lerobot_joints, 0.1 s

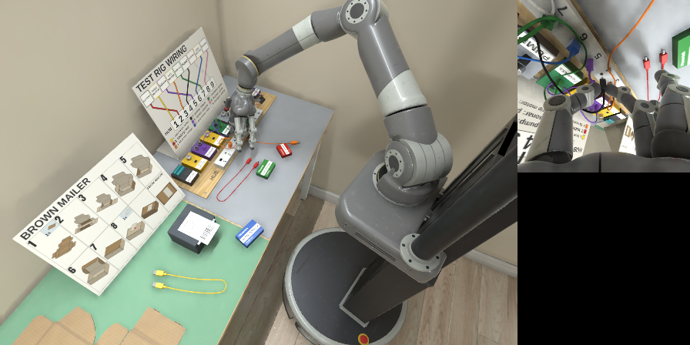R joints 35 59 43 90 -39 50 -161, 676 18 884, 5 31 -95, -93 37 8, 5, tips 0 -16 175, 30 94 177, 0 12 177, -30 101 174. Torso joints 814. Base. Camera 64 595 1777, 37 -44 -82, -76 -65 0
{"j1.pos": 35.2, "j2.pos": 59.1, "j3.pos": 42.6, "j4.pos": 89.6, "j5.pos": -38.9, "j6.pos": 50.0, "j7.pos": -161.0, "grip.pos": 3, "thumb_x.pos": 0.0, "thumb_y.pos": -16.4, "thumb_z.pos": 174.9, "index_x.pos": 30.3, "index_y.pos": 94.4, "index_z.pos": 176.6, "middle_x.pos": 0.0, "middle_y.pos": 12.0, "middle_z.pos": 177.2, "ring_x.pos": -30.3, "ring_y.pos": 100.8, "ring_z.pos": 174.2, "t1.pos": 814.4, "forward.pos": 0.0, "left.pos": 0.0, "turn_left.pos": 0.0}

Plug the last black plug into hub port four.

{"j1.pos": 36.0, "j2.pos": 61.3, "j3.pos": 42.9, "j4.pos": 88.8, "j5.pos": -38.4, "j6.pos": 49.5, "j7.pos": -161.9, "grip.pos": 0, "thumb_x.pos": 0.0, "thumb_y.pos": 4.5, "thumb_z.pos": 164.5, "index_x.pos": 30.3, "index_y.pos": 94.5, "index_z.pos": 176.5, "middle_x.pos": 0.0, "middle_y.pos": -21.0, "middle_z.pos": 158.6, "ring_x.pos": -30.3, "ring_y.pos": 100.4, "ring_z.pos": 174.4, "t1.pos": 814.4, "forward.pos": 0.0, "left.pos": 0.0, "turn_left.pos": 0.0}
